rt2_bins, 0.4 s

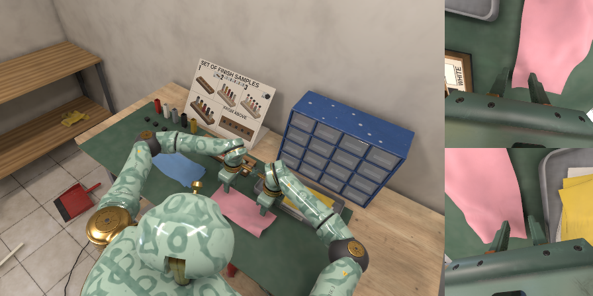R 514 0 40, -1 0 -100, 100 -2 -1, 36. L 514 162 41, 0 0 -100, -100 2 0, 38. Base. Camera -14 -140 884, 58 38 -72, 59 -80 5

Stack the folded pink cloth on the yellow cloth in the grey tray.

0 129 128 118 128 128 128 171 128 128 119 128 128 126 166 128 128 128
